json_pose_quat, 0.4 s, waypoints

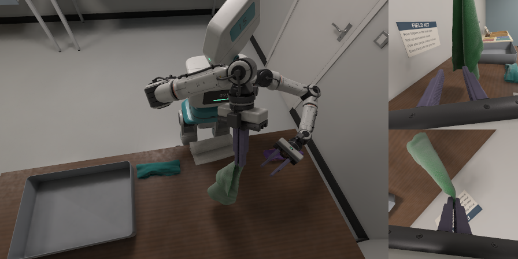R 544 -96 1359, 62 0 -79, 65 56 51, 4. L 505 138 1057, 46 -88 -11, -89 -46 0, 44. Base. Camera 718 -305 1888, -49 15 -86, 19 98 6
{"right": {"position": [0.544, -0.096, 1.359], "rotation": [0.286, 0.444, 0.835, 0.155], "gripper": 0.004}, "left": {"position": [0.505, 0.138, 1.057], "rotation": [0.348, 0.636, -0.385, 0.571], "gripper": 0.044}, "base": [0.000, 0.000, 0.000]}

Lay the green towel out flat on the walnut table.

{"right": {"position": [0.543, -0.097, 1.359], "rotation": [0.301, 0.342, 0.881, 0.127], "gripper": 0.006}, "left": {"position": [0.503, 0.137, 1.063], "rotation": [0.341, 0.641, -0.377, 0.575]}}
